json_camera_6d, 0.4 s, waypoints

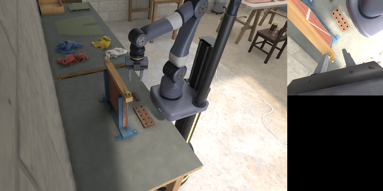R -43 -88 1008, -8 75 66, 99 0 12, 45. Base. Camera 1789, 7 -74 -67
{"arm": {"position": [-0.043, -0.088, 1.008], "rotation": [-0.086, -0.664, 0.743, 0.993, 0.004, 0.119], "gripper": 0.045}, "base": [0.000, 0.000, 0.000]}

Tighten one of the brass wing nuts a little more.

{"arm": {"position": [-0.009, -0.116, 1.028], "rotation": [-0.081, -0.669, 0.739, 0.994, -0.002, 0.108], "gripper": 0.045}, "base": [0.001, 0.000, 0.000]}
